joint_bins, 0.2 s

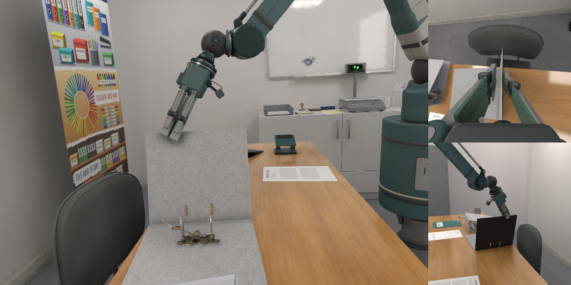R joints 65 29 137 9 59 8, 448 -811 280, 34 -40 -85, -93 -29 -23, 18. Torso joints 201. Camera 1301 -383 434, -93 -32 -20, -31 95 -6

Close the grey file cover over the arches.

115 117 140 103 116 146 28 128
